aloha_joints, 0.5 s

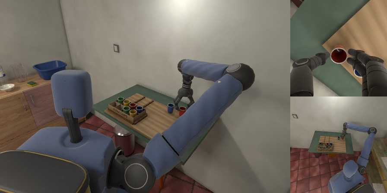R joints 137 40 -139 96 -72 32 28, 788 -395 98, 0 0 -100, -31 95 0, 53, tips 0 -38 177, 15 38 178, -15 37 179. Torso joints 522. Camera -330 -344 803, 85 19 -49, 23 -97 2
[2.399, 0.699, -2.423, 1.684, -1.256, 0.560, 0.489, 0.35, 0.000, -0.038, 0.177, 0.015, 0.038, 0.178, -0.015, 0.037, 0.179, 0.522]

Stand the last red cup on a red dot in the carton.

[2.399, 0.699, -2.423, 1.684, -1.257, 0.560, 0.489, 0.20, 0.000, -0.024, 0.174, 0.015, 0.027, 0.176, -0.015, 0.025, 0.177, 0.522]
